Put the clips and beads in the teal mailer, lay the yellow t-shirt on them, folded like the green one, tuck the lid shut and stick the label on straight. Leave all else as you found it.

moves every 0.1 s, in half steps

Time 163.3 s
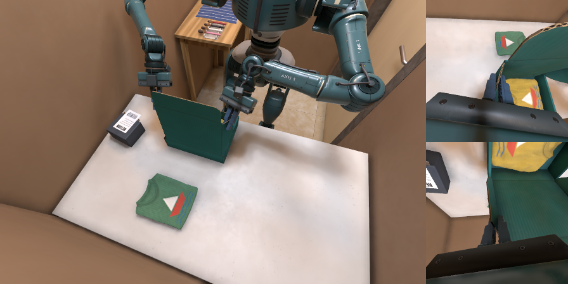C561 R441647369493575435600501490007e417596474 L505648346463575446418500557008e593608345

R509500496498532500500 L493502504500466500500
R509500498500534500500e501504465 L492502506500468500500
R507498498500534500500 L492502506502468499500e449504507
R507498496500532500500 L493502504502468499500
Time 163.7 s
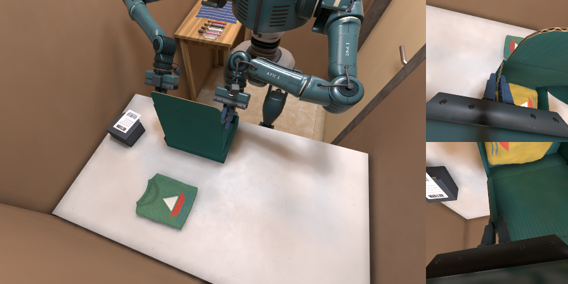C561 R443647368479575437595500469007e418597467 L504648347474575439408500538008e582610347

R507500496500532500500 L493500502500468500500
R507500496500534500500 L493502504500466500500
R507498496500532500500 L493502504500468500500
R505500497500520500500 L495502503500482500500
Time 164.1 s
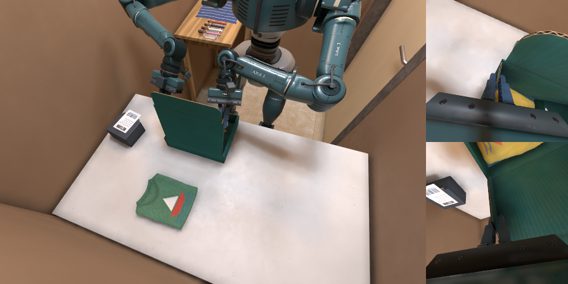C561 R445647368464575444583499445007e419600458 L502648347491575435401499512008e573612350

hold
L500500502502498499500
hold
R500500498
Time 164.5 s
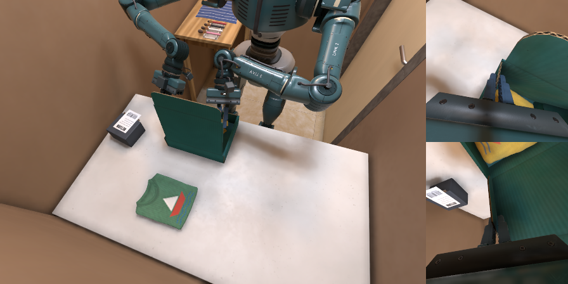C561 R445647367462575445582499442007e420600457 L502648347494575435400499509008e572613350

R500500498502500500539 L500500502500502500538
hold
L500502500500500498500
hold
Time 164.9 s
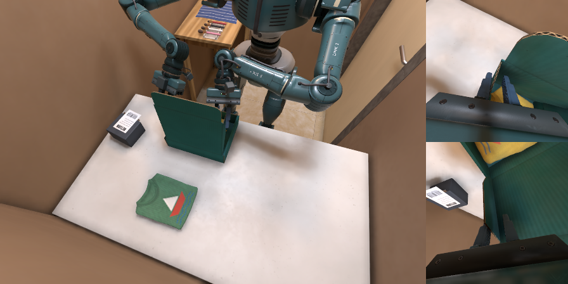C561 R445647367462575446582499442030e420600457 L502648347493575435400499509028e572613350

hold
hold
hold
hold
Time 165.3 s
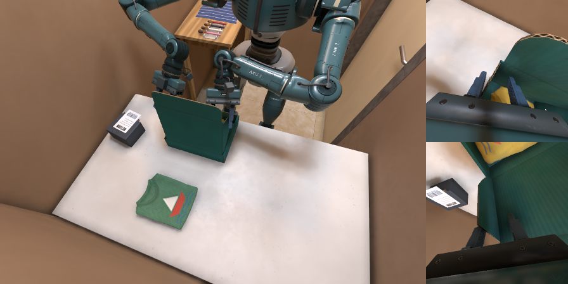C561 R445647367462575446582499442046e420600457 L502649347494575435400499509046e572613350

R489500501500490500500 L509500496500510500500
R478500505502480500500 L517500490500520500500
R476500506502476500500 L521500489502522500500
R480502507500476500496 L521500491502522500497
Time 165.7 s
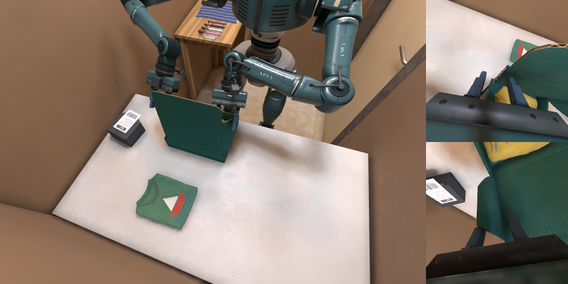C561 R441647368470575441589500455046e418599463 L506649345485576437403499523046e579612348

R487502509500478498500 L515502498500522500500
R493504511502480499497 L512502503500522498496
R495504511502478500500 L511504505500522498500e533488492
R495504511502476500496 L511504505500522500497
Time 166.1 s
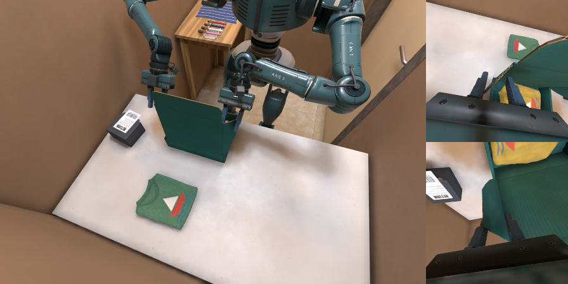C561 R439648370481576438596500470036e418597471 L508649346475576440408500539036e587610346

R495504513500476500500 L511504507502522500500
R495504513500478500500 L511504507502522500500
L507502504500514500500
R500500502500496498500
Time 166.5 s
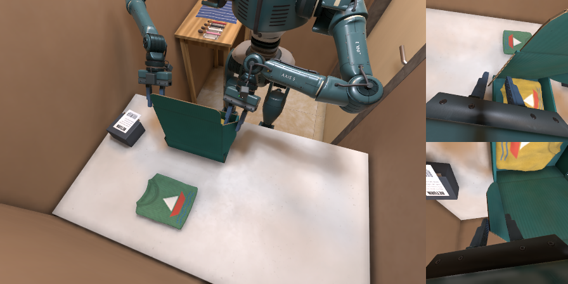C561 R439649372488576436598500483035e417596477 L510650347467576444414500550036e595609345

hold
R498500500
R500496502 L501496502
R504478517 L510478517
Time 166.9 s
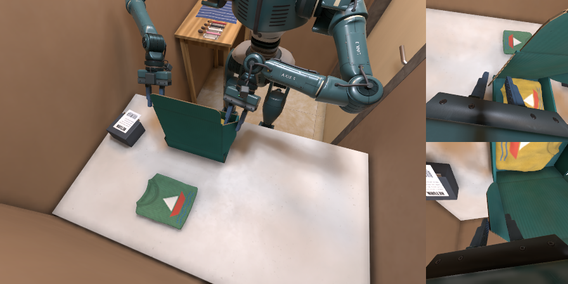C561 R438648373489576436599500483035e417596477 L510649348467576444413500550036e595609345

R506458534502500500503 L517458529
R507454537503500497500 L517448531500508498500
R507462529502500492507 L511450521500516498500
R505480514503500488500 L500460506500522498500
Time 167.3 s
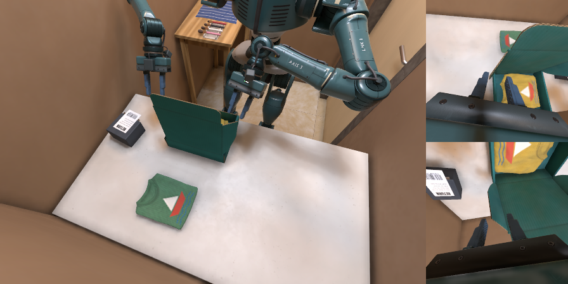C561 R440639380492578437598496483043e418593484 L513638353464577447418500557036e596605344

R501490502503498486504 L491468496500528498497e524470496
R500494498506498485500 L490472491500530498500e532470496
R501496496506500485504 L490472491500530498500
R501496496504500485500 L490470491500532498500
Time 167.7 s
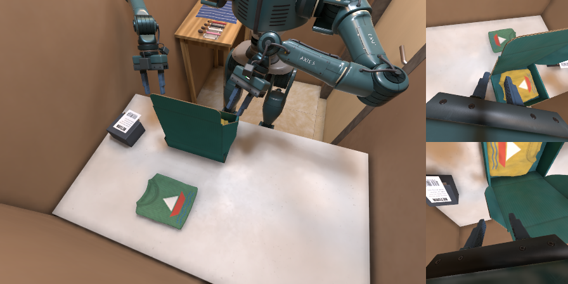C561 R440638380500580440598487483051e418592485 L512633352455577455430502572033e602599343

R501494496504498483504 L488470489500532498500
R501494496504498483500 L490470491500532498500
R503494497504500485505 L490470491500532498500
R500494498506500485500 L492470492500532498500
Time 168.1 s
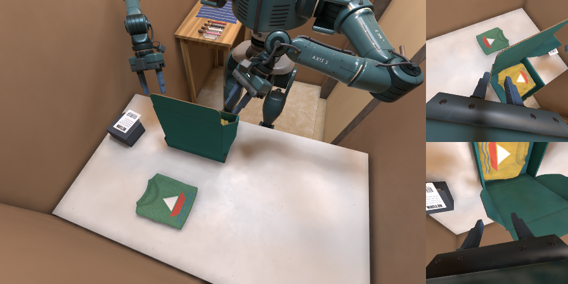C561 R440636379512581443595474483060e418591484 L509625350447579469453503588033e607595344

R500494498506498483504 L492470492500532498497
R501494496504498483500 L492470492500532498500
R501494496504500485507 L489472493500532498500
R503494497504500483500 L485476492500532498500
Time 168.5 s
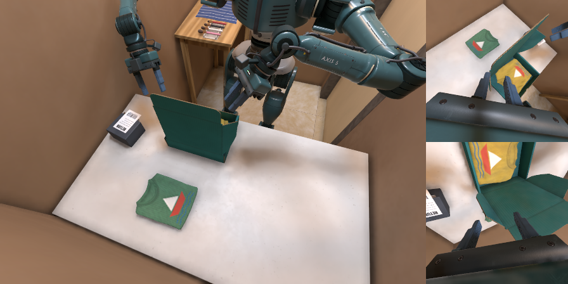C561 R441635378523581446591463483071e418592482 L507619348442580483475503597030e610593344

R503494497505498479507 L484480492500532498500
R501494496508498477500e499496487 L481486493499532498500e486492497
R501496496508498477507 L477490492498532500500e482492497
R501494496506498477500 L477492492500530498500
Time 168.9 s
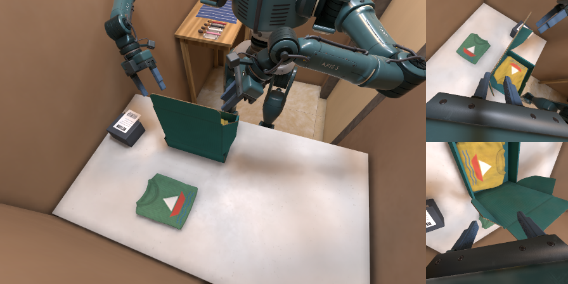C561 R441634377538579451584449482085e417591480 L503616346441581497499503600030e607591343

R503496497506500477508 L479492493500530498497
R501494496508500475500 L479494493500532498497
R501492496508498475507 L477492492500534498500
R503494497508498475500 L477492492499532498500
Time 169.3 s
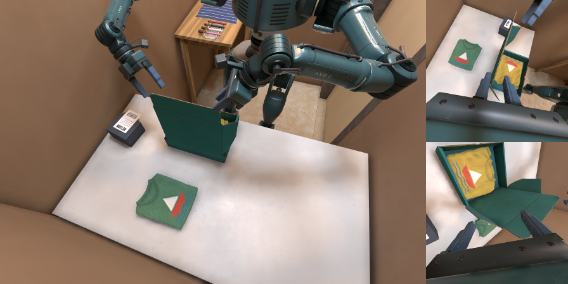C561 R441632376551574455575437480100e417592477 L498614345443582510521502598027e600591343

R501494496506498477500 L479492493499528498500
R500496498503500486500 L488496497500518500500
hold
R502500500 L502500500
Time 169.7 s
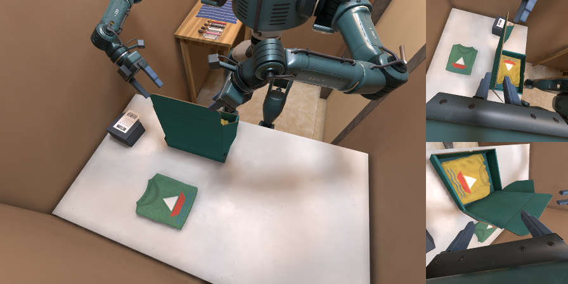C561 R442632376559569458567429478100e417593474 L496613344446582518534502594027e595591343

hold
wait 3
R500502500
hold
hold
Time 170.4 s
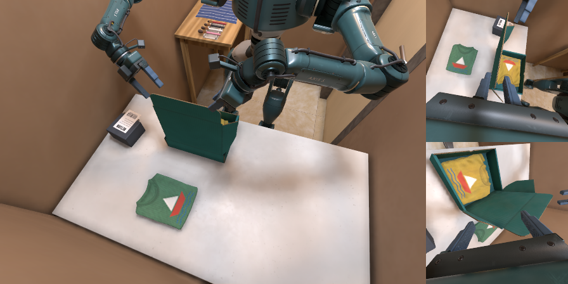C561 R442632376558569458568430478100e417593474 L496613344445582518534503594027e596591343

hold
R500498500 L491514504
L482530506498500500500
L477538509
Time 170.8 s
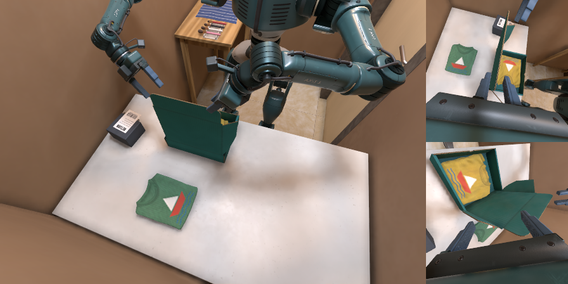C561 R442632376558569458568430478100e417593474 L494615344446582517534503594027e594593343

L479536509500500500495
L482530508
L484524506500500502493
L486520505
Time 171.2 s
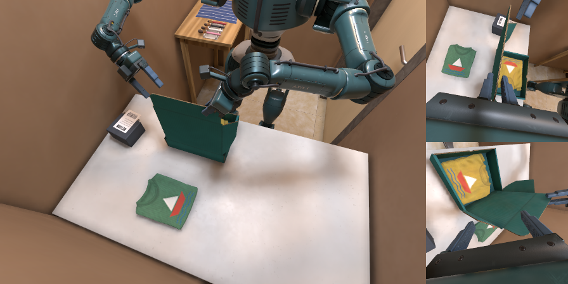C561 R442632376558569458568430478100e417593474 L490623346446582517534503594018e591596343

L486522505500500500491
L484522504
L486520505498500500500
L493512504486500505500
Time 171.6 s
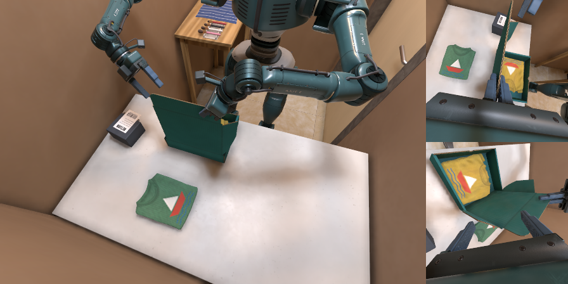C561 R442632376558569458568430478100e417593474 L486628347445582517534504594006e589598344

L500504506475500510500
R500500500 L504502507470500511500
L504502507470500511500
L503502505470500511500
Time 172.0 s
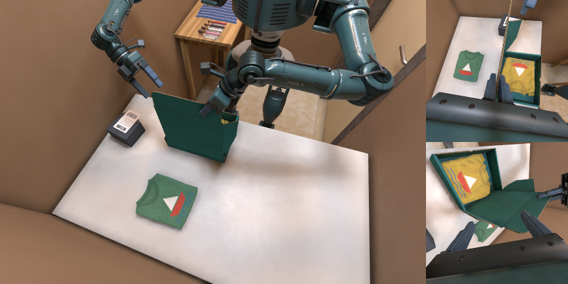C561 R441632376558569458568430478100e417593474 L487628349439579500533525591007e593598343

L503504505468500510500e513492499
L503506505468500510500
L503506505470500511497
L501508504470500511506
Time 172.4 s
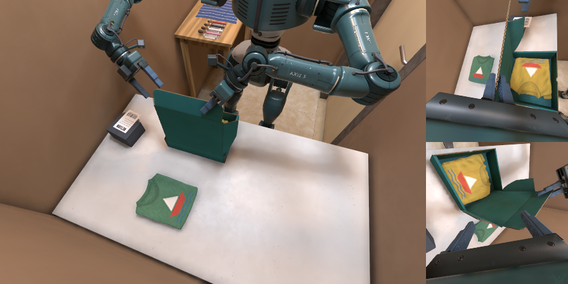C561 R441632376558569458568430478100e417593474 L487629350433572483531547583007e596598343

L501508502468498510500
L501508502468498510500
hold
hold
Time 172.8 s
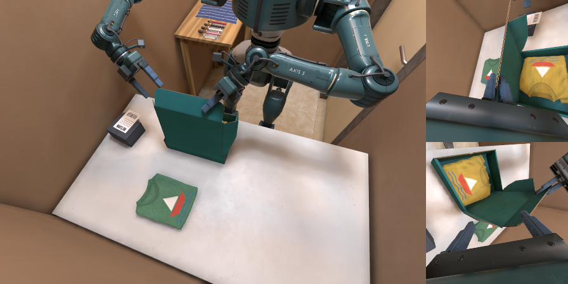C561 R442632376558569458568430478100e417593474 L488629351428563470526564572008e597601344

L499506496498500500500
hold
hold
L500500500500500500500
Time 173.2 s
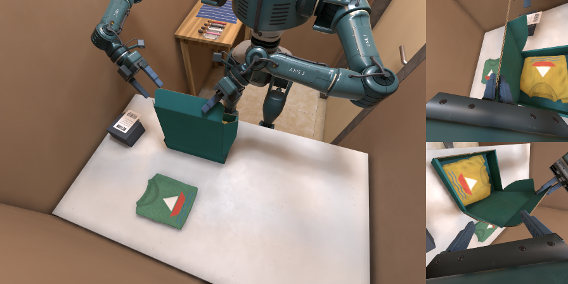C561 R442632376558569458568430478100e417593474 L488629351428563470526564572008e597601344

hold
hold
hold
L499500498
L499502498495500503500
